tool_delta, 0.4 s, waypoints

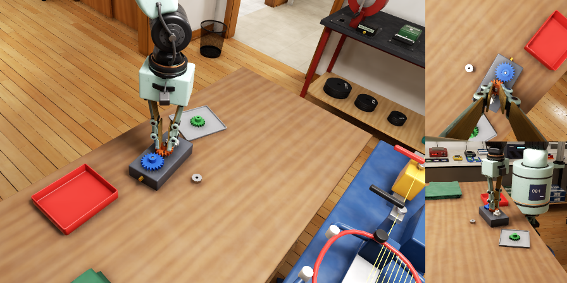R -52 641 662, 0 100 0, -99 0 13, 19. Camera 736, 9 68 72, 99 -13 0

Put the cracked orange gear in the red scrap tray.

R501501459500500500481
